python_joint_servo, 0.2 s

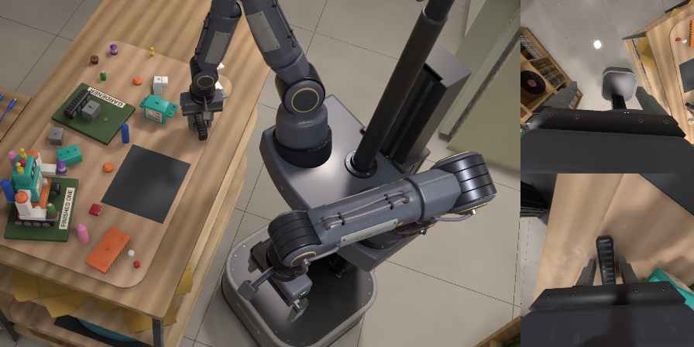R joints 27 20 -25 135 -23 12 -96, 221 -391 876, 0 0 -100, 92 -38 0, 42. L joints -13 20 0 79 -20 86 16, 475 198 1190, 0 0 -100, 0 -100 0, 110. Torso joints 575. Base. Camera 860 433 2237, -42 -36 -83, -79 60 13
right.servo_j([0.480, 0.353, -0.430, 2.360, -0.394, 0.205, -1.668])
right.gripper.move(0.042)
left.servo_j([-0.235, 0.353, 0.006, 1.370, -0.342, 1.509, 0.278])
left.gripper.move(0.110)
torso.move(0.575)
base.move(0.000, 0.000, 0.000)

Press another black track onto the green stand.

right.servo_j([0.478, 0.356, -0.431, 2.360, -0.394, 0.204, -1.665])
right.gripper.move(0.002)
